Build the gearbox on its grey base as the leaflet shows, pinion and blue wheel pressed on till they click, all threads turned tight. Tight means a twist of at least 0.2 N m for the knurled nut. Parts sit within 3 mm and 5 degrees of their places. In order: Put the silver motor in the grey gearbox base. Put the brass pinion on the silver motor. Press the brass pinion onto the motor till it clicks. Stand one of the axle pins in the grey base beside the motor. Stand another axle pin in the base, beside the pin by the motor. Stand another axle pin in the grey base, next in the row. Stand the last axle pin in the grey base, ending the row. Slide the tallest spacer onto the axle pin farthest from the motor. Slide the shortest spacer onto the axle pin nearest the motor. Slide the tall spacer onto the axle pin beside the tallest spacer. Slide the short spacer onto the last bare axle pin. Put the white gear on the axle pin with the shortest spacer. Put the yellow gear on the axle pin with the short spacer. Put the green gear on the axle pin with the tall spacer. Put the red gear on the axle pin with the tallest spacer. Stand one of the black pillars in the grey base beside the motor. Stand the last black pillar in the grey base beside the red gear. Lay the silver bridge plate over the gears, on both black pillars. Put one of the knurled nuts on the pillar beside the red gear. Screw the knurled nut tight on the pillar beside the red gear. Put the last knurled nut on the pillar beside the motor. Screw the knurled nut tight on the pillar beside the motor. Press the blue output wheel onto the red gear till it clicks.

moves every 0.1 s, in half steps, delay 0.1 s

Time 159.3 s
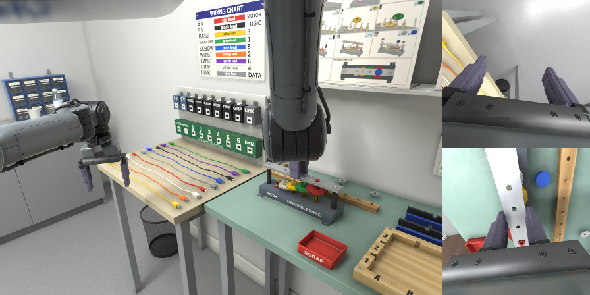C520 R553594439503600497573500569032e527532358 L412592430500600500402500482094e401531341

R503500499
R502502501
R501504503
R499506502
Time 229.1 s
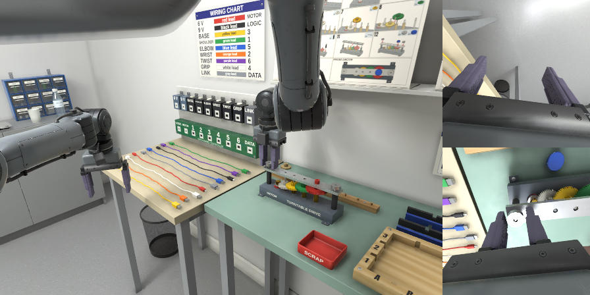C520 R534594459500600500580500440033e535527381 L412597430500600500402500482094e401537341

R500500500500392500500e502498501
R500500500500416500500e500500500
R500500500500460500500
R500500500500490500500
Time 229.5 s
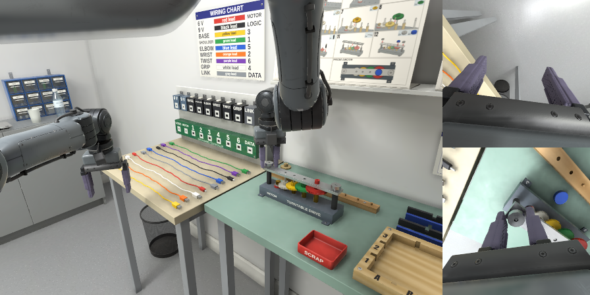C520 R534594459500600500600500504033e535527381 L412597430500600500402500482094e401536341

hold
hold
R500500500500500500467
hold
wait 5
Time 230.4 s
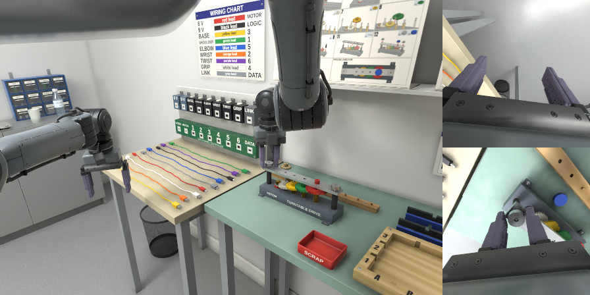C520 R534594459500600500600500505033e535527381 L412597430500600500402500482094e401536341

hold
hold
hold
R500500500500526500500
R500500500500570500500
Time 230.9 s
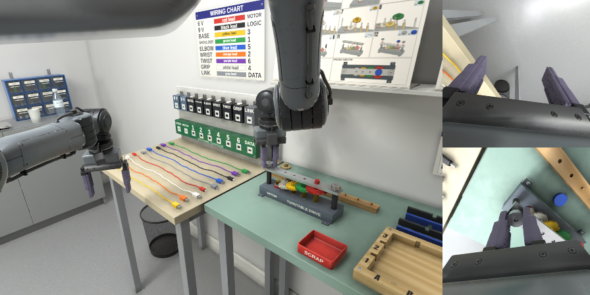C520 R534594459500600500600500505024e535527381 L412597430500600500402500482094e401536341

R500500500500598500500
R500500500500606500500
R500500500500610500500
R500500500500610500500
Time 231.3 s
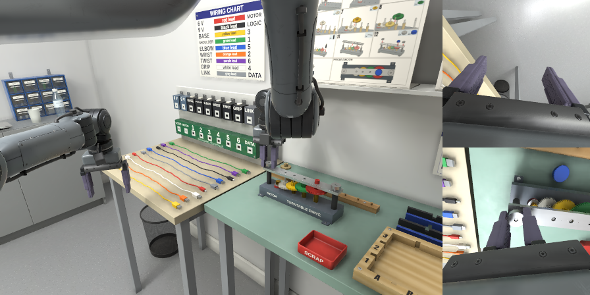C520 R534594459500600500583500444024e530530377 L411597430500600500402500482094e401536341

R500500500500608500500
R501500498500608500500
R501500498500610500500
R501500498500610500500
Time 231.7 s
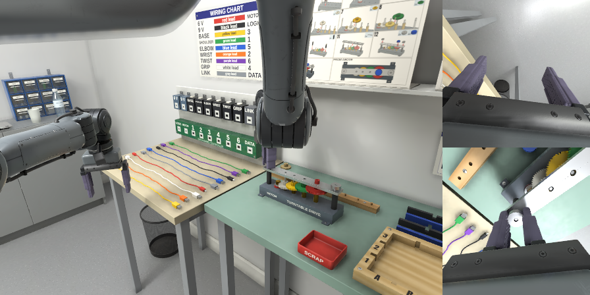C520 R533594460500600500503500400024e525533372 L411597431500600500402500482094e401536341

R501500498500608500500
R501500496500608500500
R501500496500608500500
R501500496500610500500
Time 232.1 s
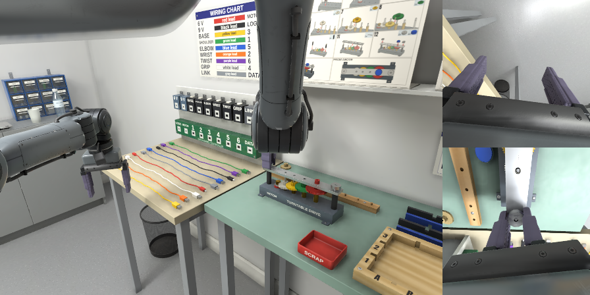C520 R534594460500600500436500423024e524534370 L411597431500600500402500482094e401536341

R501500496500610500500
R500500496499608502500
R500500496499608502500
R500500496497608501500
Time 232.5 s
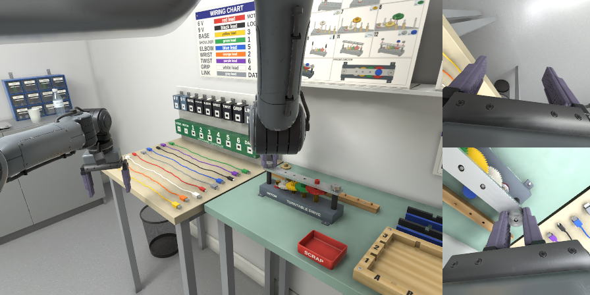C520 R534594460500600501400500496024e522534370 L412597431500600500402500482094e401536341

R500500496497610501500
R498500495499610502500
R498500495499608502500e487490523
R497500497499608502500
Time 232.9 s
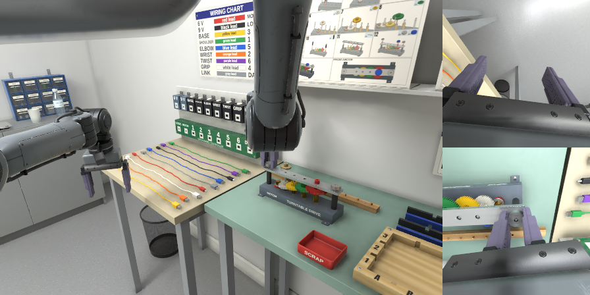C520 R534594460500600501430500571024e521533372 L412597431500600500402500482094e401536341

R497500497499610502500
R497500497499610502500
R497500497499608502500
R496500499499608502500
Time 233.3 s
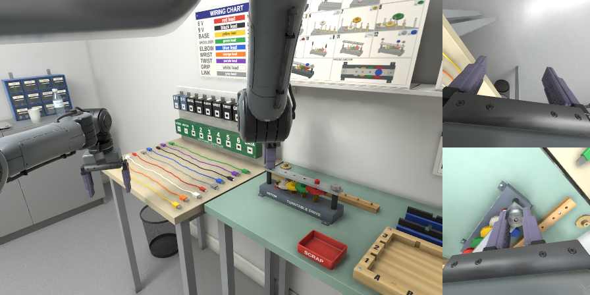C520 R534594460500600500515500599024e516529380 L412597431500600500402500482094e401537341

R496500499499610502500e479484526
R496500499499608502500e489490513
R498500499500608500500e495496507
R498500499500608500500e499498502
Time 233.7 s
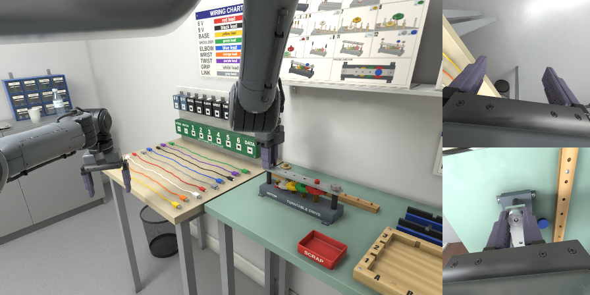C520 R534594460500600500577500564024e513527383 L412597431500600500402500482094e401536341

R498500499500610500500e503500499
R498498499500608500500e503500499
R498498499500608500500e499500502
R500498500500610500500e495496507
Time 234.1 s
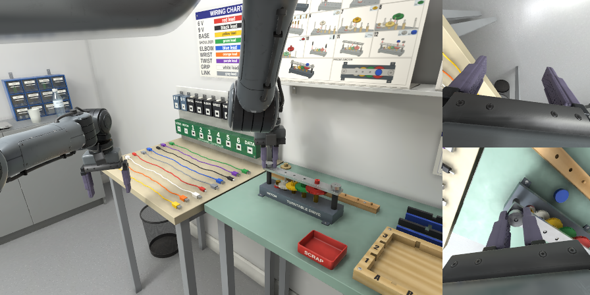C520 R534594459500600500599500486024e513527383 L412597431500600500402500482094e401536341

R500498500500584500510
R500498500500540500509
hold
hold
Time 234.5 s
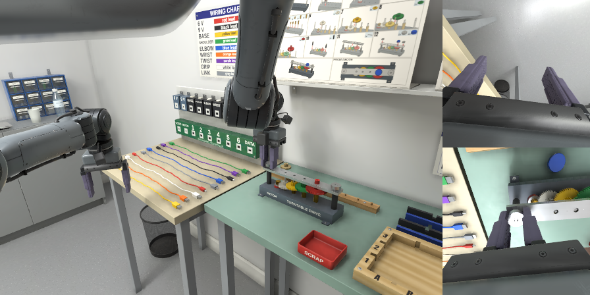C520 R534594460500600500574500433024e511526385 L412597431500600500402500482094e401536341

hold
hold
R502500501500474500500
R502500501500430500500
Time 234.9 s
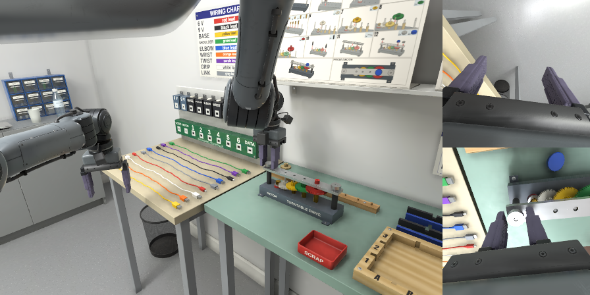C520 R534594459500600500574500433033e511526385 L412597430500600500402500482094e401536341

R501502498500402500500e530524467
R499502497500392500500
R498500499499390502500
R499498502501392503500
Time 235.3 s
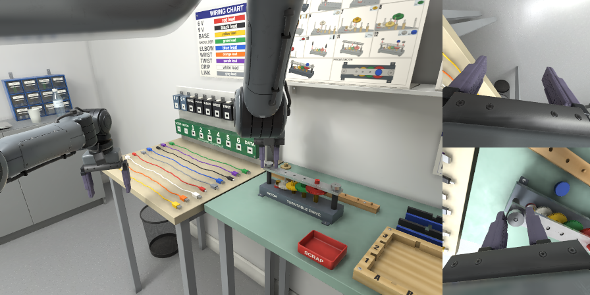C520 R534595459500600500600500492033e517530379 L412597430500600500402500482094e401537341

R500500500502394501500
R501502498502392501500
R500500500500392500500
R501498503500394500500
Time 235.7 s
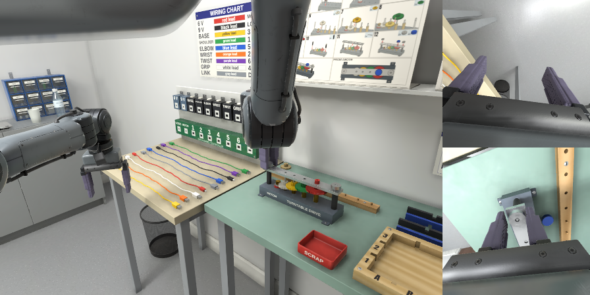C520 R534595459500600500572500569033e520533374 L412597430500600500402500482094e401537341

R500500500499392502500
R500500500501392503500
R500500500502394501500
R500500500500392500500
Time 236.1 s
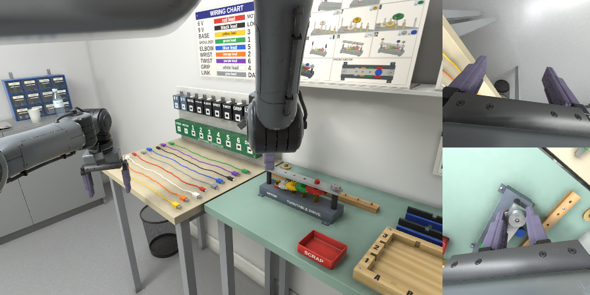C520 R534594459500600500498500600033e521534371 L412597430500600500402500482094e401537341

R500500500500392500500
R500500500500394500500
R500500500499392502500
R500500500499392502500
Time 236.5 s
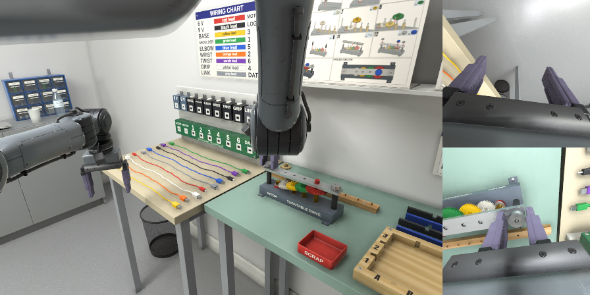C520 R534594459501600500425500566033e523534369 L412597430500600500402500482094e401537341

R499500502500392500500
R500500500500392500500e514492514
R500500500499394502500
R502500501499392502500
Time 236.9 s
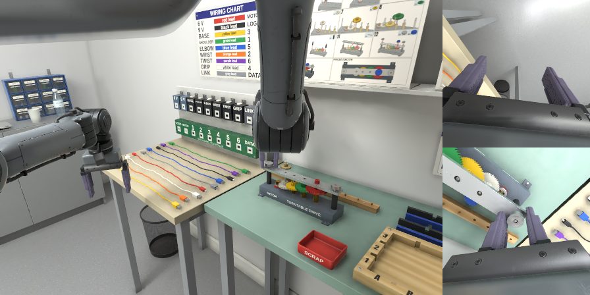C520 R533594459500600500401500489033e525533371 L411597430500600500402500482094e401537341

R500500500500392500500
R500500500500392500500
R500500500499392502500
R499498502499394502500
